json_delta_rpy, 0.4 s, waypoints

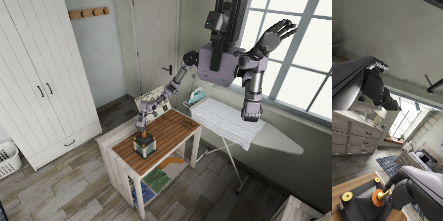R 480 -396 249, -1 0 -100, 97 25 0, 0, tips 14 36 123, 21 56 124, 5 43 69, -11 41 61, -27 38 56. L 512 331 1127, 86 44 25, 36 -18 -92, 96, tips 15 12 123, 26 -105 124, 5 -106 125, -16 -106 122, -40 -102 103. Base. Camera 1307 370 1322, -67 -43 -61, -55 84 0

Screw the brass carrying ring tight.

{"right": {"position": {"x": -0.4, "y": 0.2, "z": -0.5}, "rotation": {"roll": -0.3, "pitch": -0.3, "yaw": -18.1}, "grip": 0.01, "thumb": {"thumb_x": 1.1, "thumb_y": -1.0, "thumb_z": 0.5}, "index": {"index_x": 0.0, "index_y": 2.1, "index_z": 0.5}, "middle": {"middle_x": 0.0, "middle_y": 0.0, "middle_z": 1.4}, "ring": {"ring_x": 0.0, "ring_y": -0.1, "ring_z": 1.6}, "little": {"little_x": 0.0, "little_y": 0.1, "little_z": 0.9}}, "left": {"position": {"x": 0.1, "y": 0.0, "z": 0.1}}, "base": {"forward": 0.0, "left": 0.1, "turn_left": 0.0}}
